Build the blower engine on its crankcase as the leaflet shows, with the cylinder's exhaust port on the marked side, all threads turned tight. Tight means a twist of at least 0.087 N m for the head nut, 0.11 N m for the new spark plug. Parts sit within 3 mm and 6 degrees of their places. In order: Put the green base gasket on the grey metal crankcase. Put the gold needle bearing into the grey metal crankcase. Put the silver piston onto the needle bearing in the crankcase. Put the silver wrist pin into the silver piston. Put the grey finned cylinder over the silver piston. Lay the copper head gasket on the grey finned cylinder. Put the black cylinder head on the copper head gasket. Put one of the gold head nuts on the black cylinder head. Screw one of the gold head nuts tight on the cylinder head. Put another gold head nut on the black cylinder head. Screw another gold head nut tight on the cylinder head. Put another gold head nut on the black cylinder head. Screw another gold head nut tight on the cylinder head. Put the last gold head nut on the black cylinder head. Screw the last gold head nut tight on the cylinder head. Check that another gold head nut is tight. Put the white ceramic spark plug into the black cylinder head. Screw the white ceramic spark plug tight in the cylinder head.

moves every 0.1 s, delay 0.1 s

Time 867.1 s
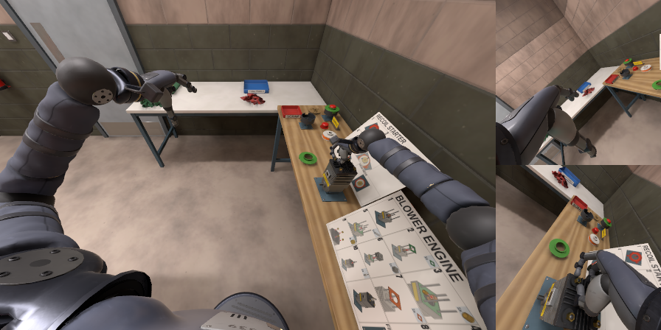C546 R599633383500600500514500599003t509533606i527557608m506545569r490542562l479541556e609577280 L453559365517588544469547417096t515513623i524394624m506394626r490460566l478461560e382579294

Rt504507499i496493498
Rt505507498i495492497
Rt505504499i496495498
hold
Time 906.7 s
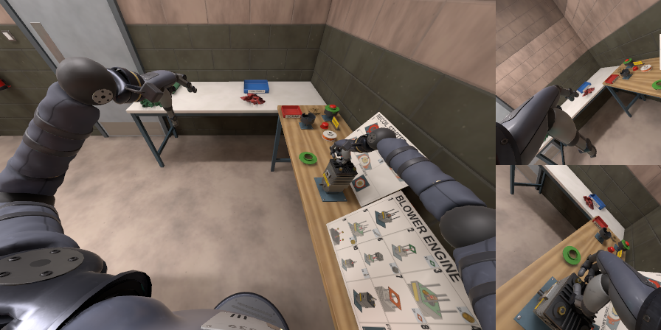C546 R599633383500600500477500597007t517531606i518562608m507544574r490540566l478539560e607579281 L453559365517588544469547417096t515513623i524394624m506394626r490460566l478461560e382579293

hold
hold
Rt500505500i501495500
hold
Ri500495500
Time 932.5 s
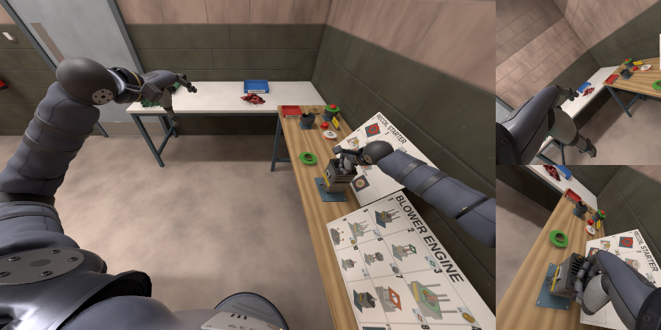C546 R599633368500600500526500596000t517537606i518557608m507543564r490541557l479540552e620576268 L453560365517588544469547417096t515513623i524394624m506394626r490460566l478461560e382579293

R500500499500510500500
R500500499500508500500
R500500499500507500500m500501500r500502499l500501499
R500500499499507500500
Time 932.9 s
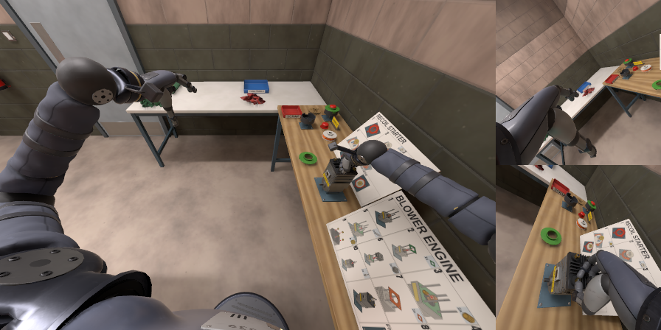C546 R599633368500600501540499592000t516537606i518557608m507544563r490541557l478541552e619577270 L453560365517588544469547417096t515513623i524394624m506394626r490460566l478461560e382579293

R500500499499507500500
R500500499500507500500
R500500499500507500500
R500500499500507500500
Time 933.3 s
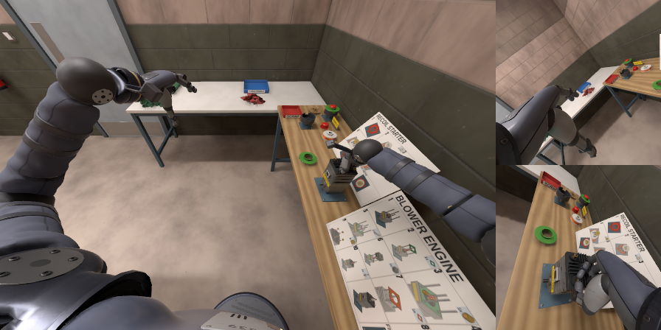C546 R599633368500600500549500587000t516536606i518557608m507545563r490543556l478542551e618577271 L453560365517588544469547417096t515513623i524394624m506394626r490460566l478461560e382579293

R500500499500507500500
R500500499500507500500
R500500499500507500500e498496504
R500500499500507500500
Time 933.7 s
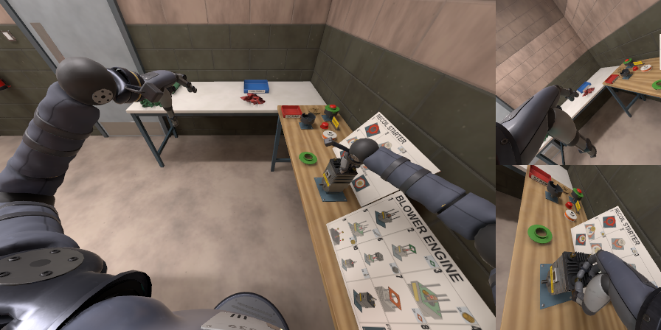C546 R599633368500600500558500581000t516536606i518557608m507545563r490543556l478542551e616578273 L453559365517588544469547417096t515513623i524394624m506394626r490460566l478461560e382579293

R500500499500507500500
R500500499500507500500
R500500499500507500500
R499500499500507500500
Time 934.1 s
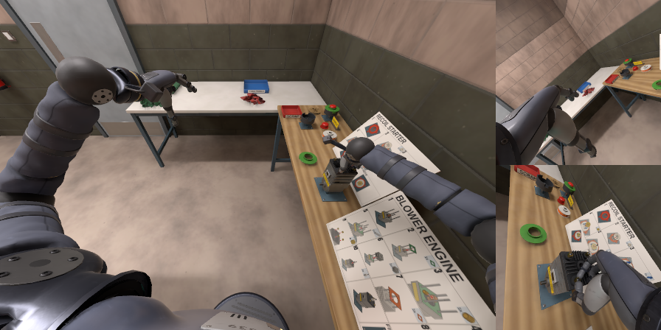C546 R599633368500600500566500575000t516536606i518557608m507545563r490543556l478542551e615577274 L453559365517588544469547417096t515513623i524394624m506394626r490460566l478461560e382579294

R499500500500507500500t504515491i503484489
R499500500500507500500t504516490i504483488
R499500500500506500500
R499500500500504500500
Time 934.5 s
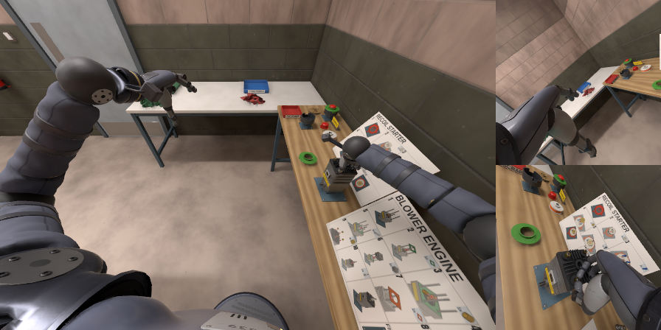C546 R599633368500600500574500567000t516537606i519557608m507545563r490543556l478542551e613577276 L453559365517588544469547417096t515513623i524394624m506394626r490460566l478461560e382579294

Rt505516490
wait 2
Rt503509495i502490494
Rt500501500i500499500
Rt500499500i500501500
Rt500497501i500503500
Rt500495500i500504499
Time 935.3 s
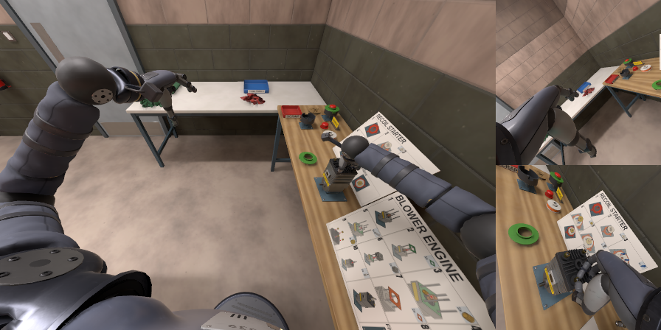C546 R599633368500600501576500565000t516536606i518557608m507545563r490543556l478542551e613578277 L453559365517588544469547417096t515513623i524394624m506394626r490460566l478461560e382579294

Ri500503500
Rt500499500
Ri499502500m500499504r500498504l501498502
Rt501500500m500499506r500499503l500499503
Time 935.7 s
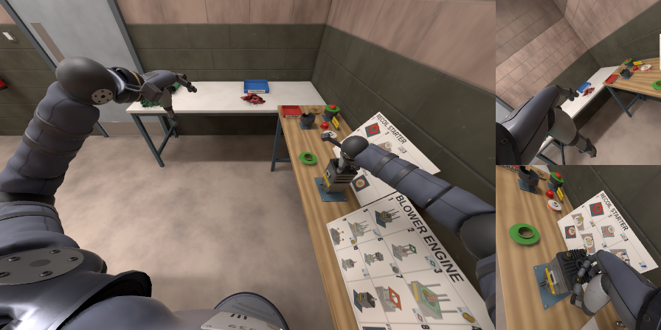C546 R599633368500600500576500565007t516532606i518561608m507545563r490543556l478542551e613578276 L453559365517588544469547417096t515513623i524394624m506394626r490460566l478461560e382579294

Rm500500506r500498507l501498506
R500500500m500500506l500499504
Ri500499500m500500505r500500504
Rm500500502r500500502l500500502
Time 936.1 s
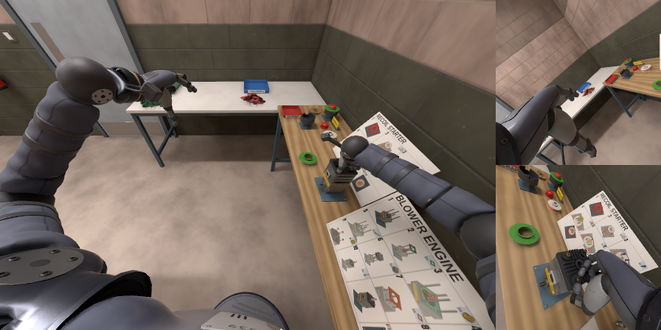C546 R599633368500600500576500565007t517532606i518563608m507544570r490541562l479540556e613578277 L453559365517588544469547417096t515513623i524394624m506394626r490460566l478461560e382579294

R500496500m500500502r500500502
R500487500
R501477497500498500500r500500502l500500501
R503471493501494499500m500500501r500499501
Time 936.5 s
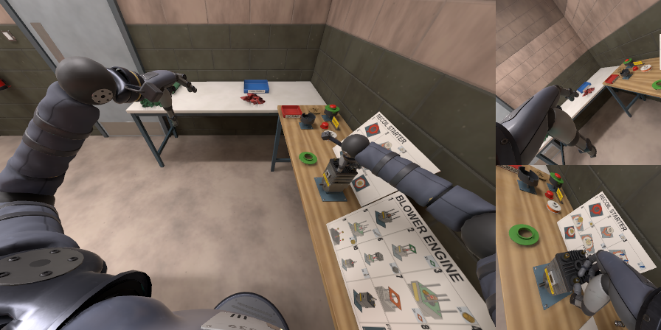C546 R599631368500600500576500565006t517532606i518562608m507544573r490541565l478540558e613577277 L453559365517588544469547417096t515513623i524394624m506394626r490460566l478461560e382579294

R505466487502490498500
R507460480503485498500l501500501
R509457475504481498500e530480465
R510454473504479498500l501499501e529479461
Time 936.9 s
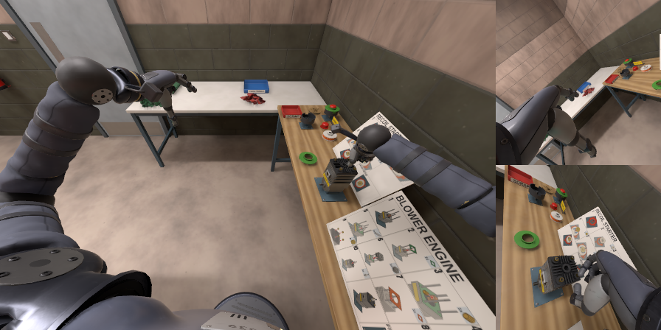C546 R601616362502600504565496576006t517532606i518562608m507544574r490540566l478540559e621571269 L453559365517588544469547417096t515513623i524394624m506394626r490460566l478461560e382579293

R509456474504480497500e524482462
R507461478503482498500e518485467
R506468483502486499500e513486474
R505477487502490499500
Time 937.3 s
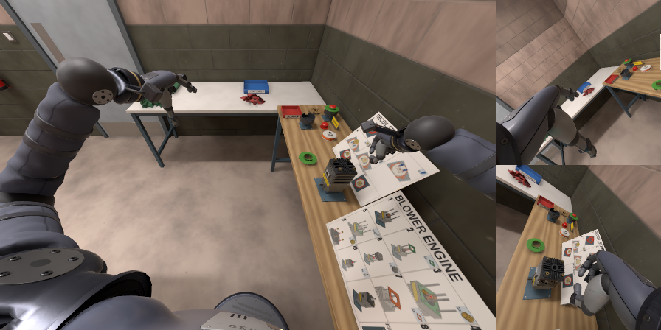C546 R605597352504599511539488591006t517532606i518562608m507544574r490540566l479539560e632563254 L453560365517588544469547417096t515513623i524394624m506394626r490460566l478461560e382579294

R503486492501493499500
R501493497
hold
hold
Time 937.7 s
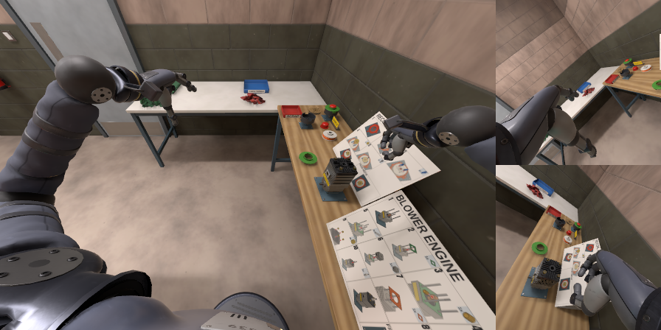C546 R606589348504599513529486595006t517532606i518562608m507544574r490540566l479539560e634560248 L453559365517588544469547417096t515513623i524394624m506394626r490460566l478461560e382579294

hold
Rt501499501i500501501
Rt501494507i498509510
Rt501480517i497524517
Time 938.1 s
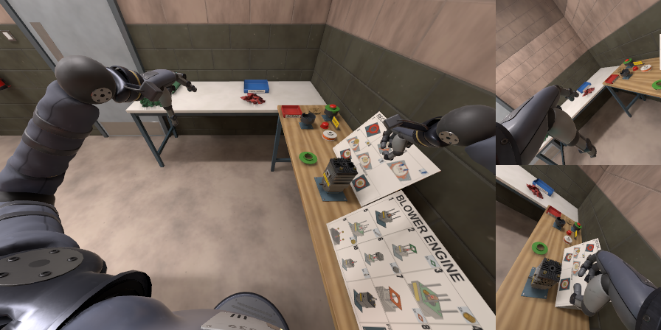C546 R606589348504599513529486595007t517532607i518563609m507544574r490540566l479539560e634560248 L453559365517588544469547417096t515513623i524394624m506394626r490460566l478461560e382579294

Rt499465517i498533515
Rt500464510i499533505
Rt498476502
Rt498489498
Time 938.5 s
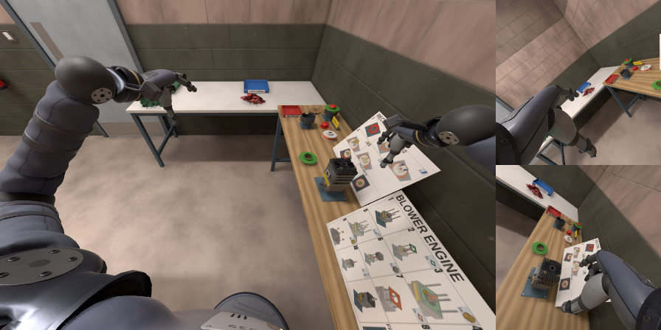C546 R606589348504599513529486595063t517495625i515601625m507544574r490540566l479539560e634560248 L453559365517588544469547417096t515513623i524394624m506394626r490460566l478461560e382579294

hold
Rt499498499
B500500496
B500500483
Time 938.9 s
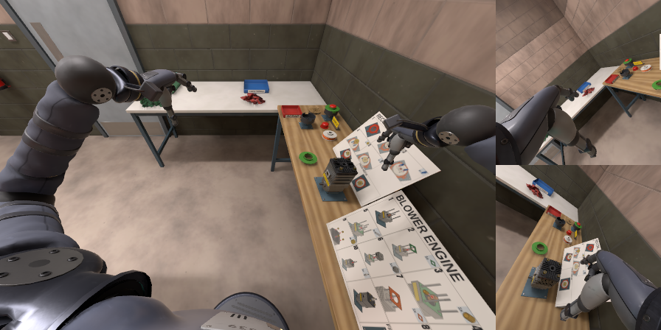C546 R606589348504599513529486595071t516489623i515605624m507544574r490540566l479539560e634560248 L453559365517588544469547417096t515513623i524394624m506394626r490460566l478461560e382579294

R501500499 L501500500 B500500464
B500500449
R504501498 L504499499 B500500444
B500500450
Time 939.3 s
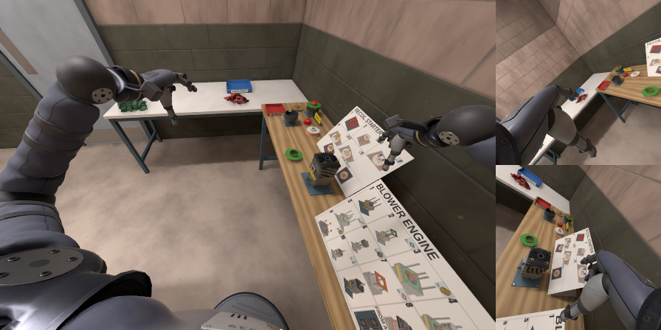C546 R607589348504599513529486595072t515488623i515605624m507544574r490540566l479539560e634560250 L453559365517588544469547417096t515513623i524394624m506394626r490460566l478461560e381579291

B500500463
B500500483
R496499501
R496499502 L496501501
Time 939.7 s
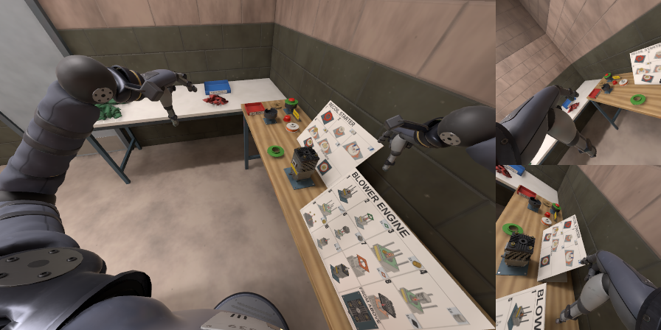C546 R607589348504599513529486595072t515488623i515605624m507544574r490540566l479539560e634560247 L453559365516588544469547417096t515513623i524394624m506394626r490460566l478461560e382579294

hold
hold
hold
hold
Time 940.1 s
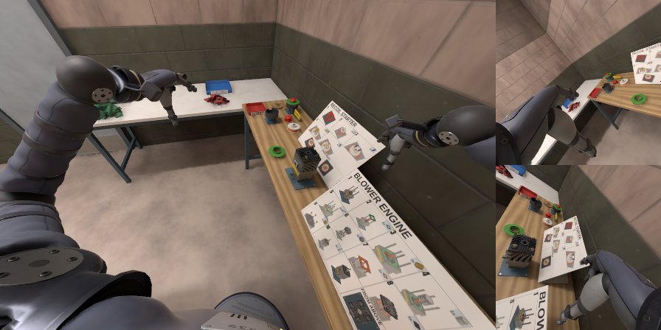C546 R606589348504599513529486595072t515488623i515605624m507544574r490540566l479539560e634560248 L453559365517588544469547417096t515513623i524394624m506394626r490460566l478461560e382579294

hold
hold
hold
hold
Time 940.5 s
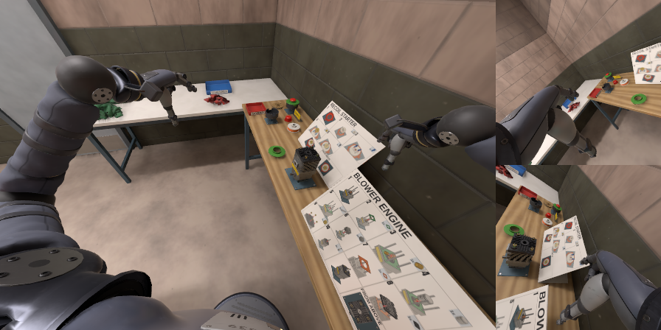C546 R606589348504599513529486595072t515488623i515605624m507544574r490540566l479539560e635560248 L453559365517588544469547417096t515513623i524394624m506394626r490460566l478461560e382579294

hold
hold
hold
hold
hold
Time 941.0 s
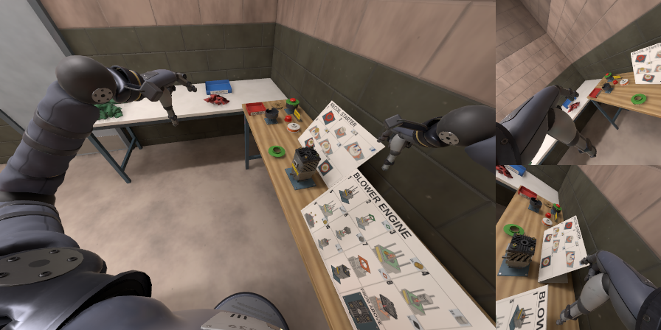C546 R606589348504599513529486595072t515488623i515605624m507544574r490540566l479539560e634560248 L453559365517588544469547417096t515513623i524394624m506394626r490460566l478461560e382579294

hold
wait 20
R506503492500499500500t499510501i500496501
R512507483499497500500t499518502i500488502
R519511473498495500500i500488501
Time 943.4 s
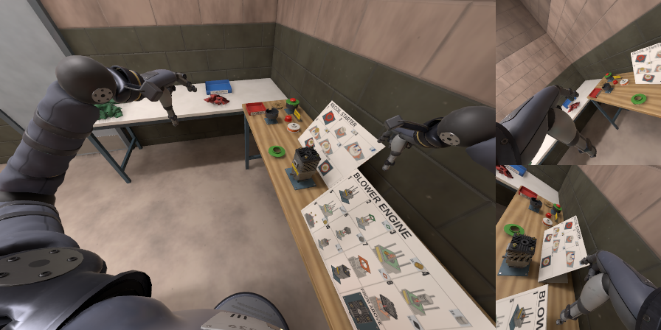C546 R607590346504599513529486595070t515490623i515604624m507544574r490540566l479539560e635560246 L453559365517588544469547417096t515513623i524394624m506394626r490460566l478461560e382579294

R525514465498493500500t500514500i500487500
R529516460498492501500t500511500i500490500
R531517457497492501500t500511500i500488500
R531518457497492501500t500512500i500488500
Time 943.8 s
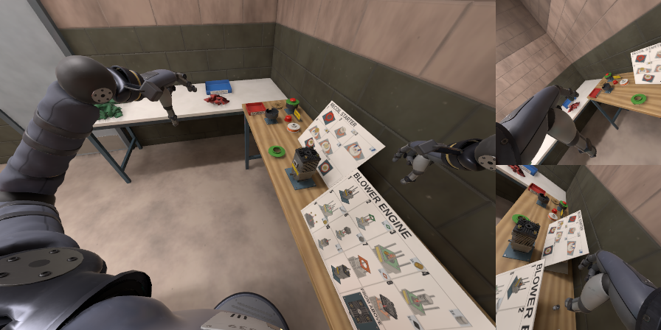C546 R618596332503599510519489598042t515509624i515588625m507544574r490540566l479539560e639560228 L453559365517588544469547417096t515513623i524394624m506394626r490460566l478461560e382579294

R531518457497492500500t500510500i500489500
R531518457497492500500t500509500i500488500
R531518457497492501500t500498500i500498500
R531518457497492501500t501507498i501490498m500500499r500501499l500500499
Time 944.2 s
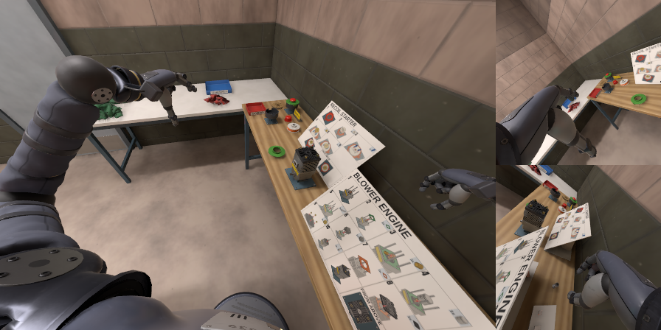C546 R631604313502600506507493600022t515522625i515574626m507544574r490540566l479539560e638556206 L453559365517588544469547417096t515513623i524394624m506394626r490460566l478461560e382579294

R531518457497492500500t500502500i500496500m499500500r500501500l500501500
R529521458497492500500t500504500l500501500
R527525461498492500500t500499500i500501500r500500501e493495480
R525529465498493500500t501514497i502486496m500500499r500500499l500500499e495499487
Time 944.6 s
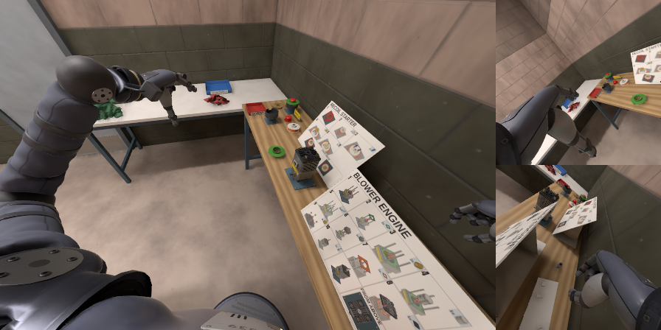C546 R645612294500600502496498600016t515525624i515568625m506544573r490541566l479540559e634551192 L453559365517588544469547417096t515513623i524394624m506394626r490460566l478461560e382579294

R523533468498494500500t500501500i500499500m500500501r500499500l500499500e497501492
R520539471499495500500t501506499i501493499m500500499r500500499l500500499
R517543474500495500500t500494502i499507502m500500501r500500501l500500501
R514542478500496500500
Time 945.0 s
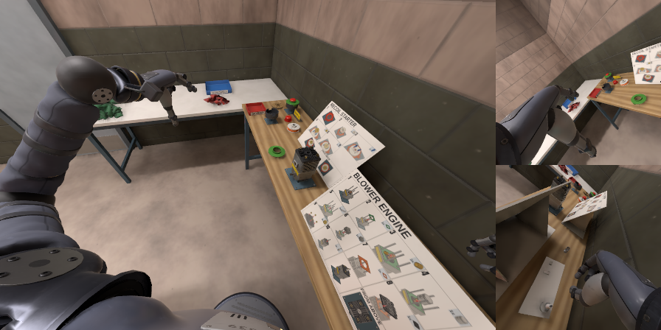C546 R655627280500600501487499599008t515530623i516563624m506544574r490540566l479539559e633552188 L453559365517588544469547417096t515513623i524394624m506394626r490460566l478461560e382579294

R511538483500497500500
R508529488
R506520491499498499500
R502510495
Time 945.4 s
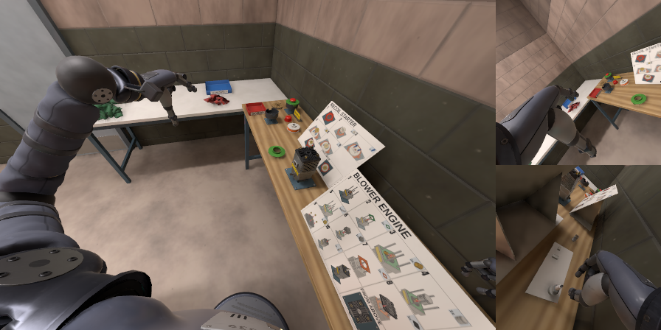C546 R661643272499600501483499598014t515526625i516567625m506544574r490540566l478539560e634554191 L453559365517588544469547417096t515513623i524394624m506394626r490460566l478461560e382579294

R500503498500500500500
hold
hold
hold
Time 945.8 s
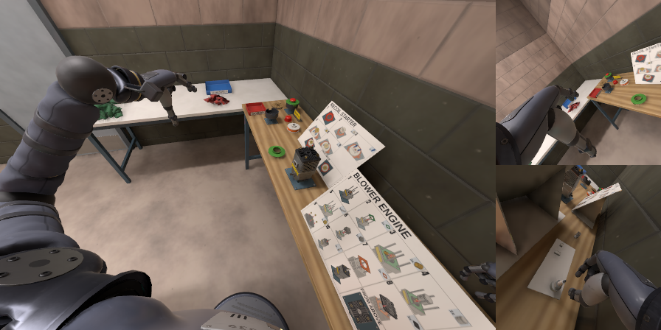C546 R662646270500600500482500598014t515526625i516567625m506544574r490540566l478539560e634554192 L453559365517588544469547417096t515513623i524394624m506394626r490460566l478461560e382579294

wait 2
R497507501
R495514502
R494518503
R495519503
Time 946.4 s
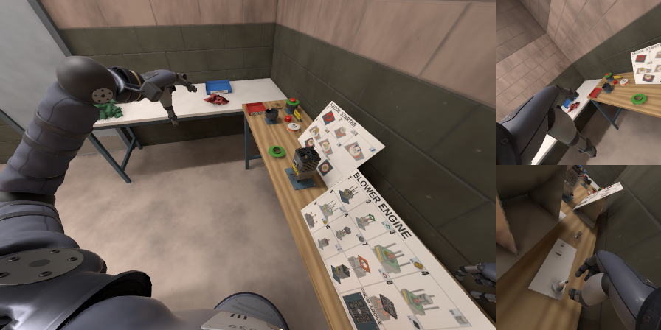C546 R660649271500600500482500598014t515526625i516567625m506544574r490540566l478539560e635555193 L453559365517588544469547417096t515513623i524394624m506394626r490460566l478461560e382579294

R497517501
R499514500
R499513500
R499511500
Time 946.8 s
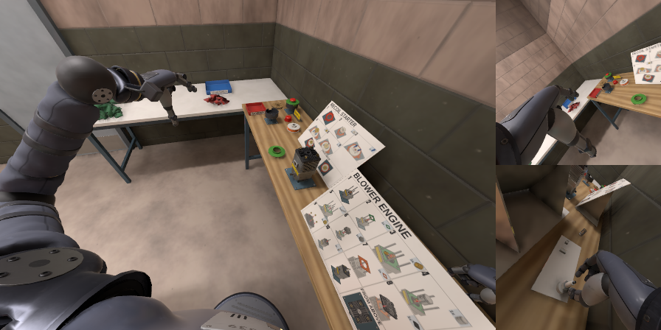C546 R659657271500600500482500598014t515526625i516567625m506544574r490540566l478539560e636557197 L453559365517588544469547417096t515513623i524394624m506394626r490460566l478461560e382579294

R500507500
hold
R500500500
hold
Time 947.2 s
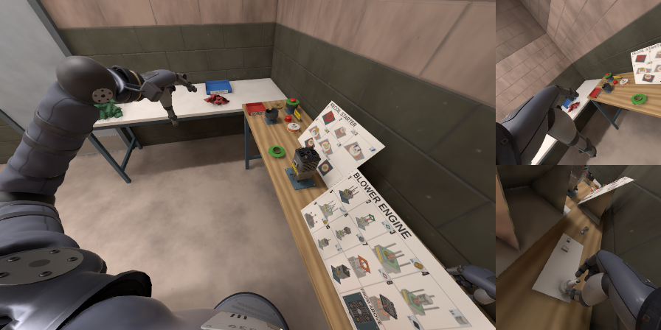C546 R659660272500600500482500598014t515526625i516567625m506544574r490540566l478539560e637558200 L453559365517588544469547417096t515513623i524394624m506394626r490460566l478461560e382579294

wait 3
Rt500507500i500495500
hold
Rt500507500i500495500
Rt500506500i500495500
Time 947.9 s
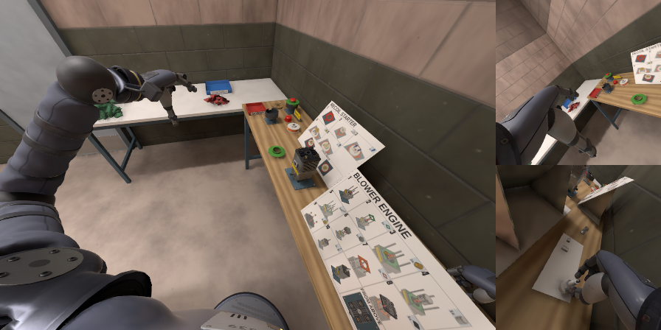C546 R659660272500600500482500598007t515532625i516563626m506544574r490540566l478539560e637558199 L453559365517588544469547417096t515513623i524394624m506394626r490460566l478461560e382579294

Rt499505500i500495500
Rt499505500i500495500
Rt500506500i501494500
Rt501504499i501496499
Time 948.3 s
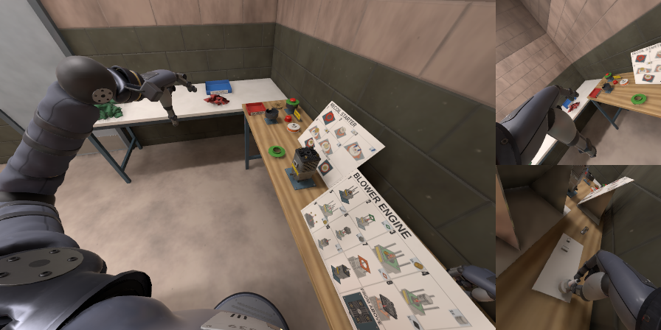C546 R659660272500600500482500598000t515536625i516559626m506544574r490540566l478539560e637558199 L453559365517588544469547417096t515513623i524394624m506394626r490460566l478461560e382579294

Rt501508497i501493497m500500498r500500498l500500498
Rt502512495i502489495m500500497r500500497l501500497
Rm500500497
Rt501513496i502488496m500500497r500500497l501501497
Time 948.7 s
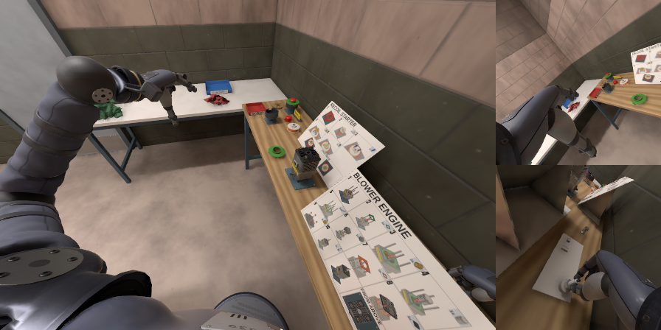C546 R659660272500600500482500598000t515537625i516557625m506544572r490540564l479539558e636558199 L453559365517588544469547417096t515513623i524394624m506394626r490460566l478461560e382579294

Rm500500497r500500497
Rm500500497l500500498
Rm500500497r500500497l500500498
R500494500
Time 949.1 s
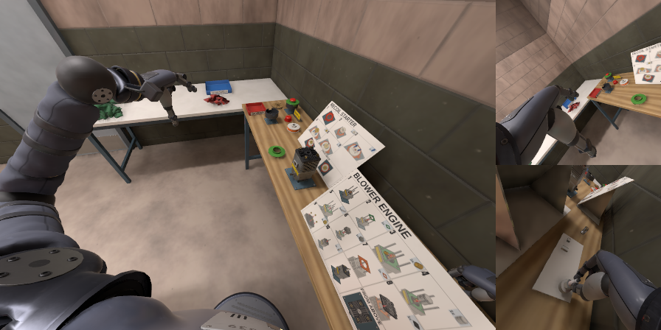C546 R659660272500600500482500598000t515538625i516558626m506544569r490540561l479540555e637558200 L453559365517588544469547417096t515513623i524394624m506394626r490460566l478461560e382579294

R500484500t502512496m500500497r500500497l500501498
R500475500
R499470501m500500497r500501498l500501498
R497465504
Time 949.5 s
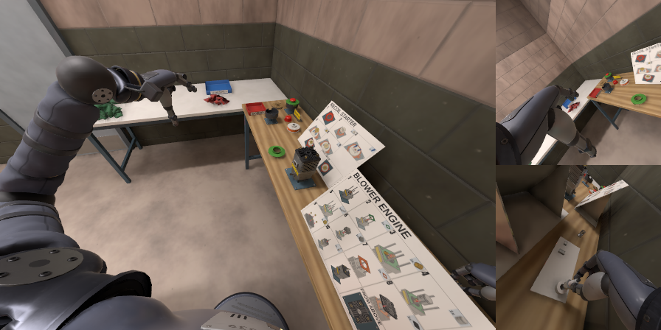C546 R659652272500600500482500598000t515538625i516558626m506544566r491540558l479541553e635556196 L453559365517588544469547417096t515513623i524394624m506394626r490460566l478461560e382579294

R496459508m500501498l500501498
R495454513500501500500m500501498r499501499
R493450516500502500500
R491450520500502500500
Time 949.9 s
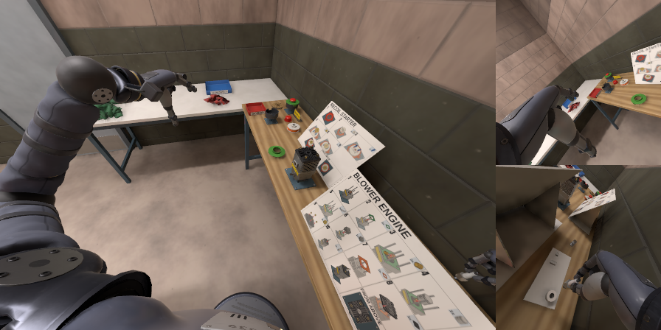C546 R657633276500600500483500598000t515538625i516558626m506545563r490541557l478542551e633552189 L453559365517588544469547417096t515513623i524394624m506394626r490460566l478461560e382579294

R488453525500502500500r500502499
R484460530500502501500
R479467536501502501500
R476473542501502500500
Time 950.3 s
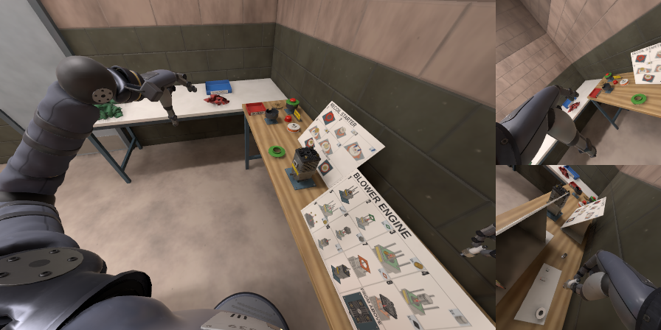C546 R651614288500600501486500599000t515538625i516558626m506545563r490543556l478542551e633551189 L453559365517588544469547417096t515513623i524394624m506394626r490460566l478461560e382579294

R474477545501503500500
R472479547501503501500
R472480547502503500500
R472481547502503500500
